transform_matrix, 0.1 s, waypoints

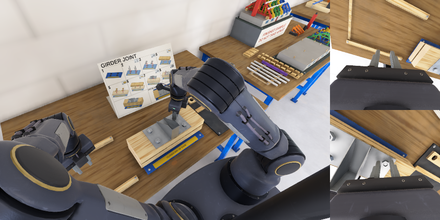R 447 -104 111, 0 0 -100, 63 -77 0, 26. L 376 327 171, 0 0 -100, 35 -94 0, 29. Base. Camera 33 234 760, 54 -36 -76, -52 -85 3
right matrix: 0.774 0.633 0.002 0.447 0.633 -0.774 -0.004 -0.104 -0.001 0.004 -1.000 0.111; gripper: 0.026
left matrix: 0.938 0.345 -0.001 0.376 0.345 -0.938 -0.003 0.327 -0.002 0.003 -1.000 0.171; gripper: 0.029
base: 0.000 0.000 0.000

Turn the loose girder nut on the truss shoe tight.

right matrix: 0.013 1.000 0.003 0.447 1.000 -0.013 -0.003 -0.104 -0.003 0.003 -1.000 0.111
left matrix: 0.935 0.354 0.002 0.376 0.354 -0.935 0.000 0.326 0.001 0.001 -1.000 0.171
base: 0.000 0.000 -0.001
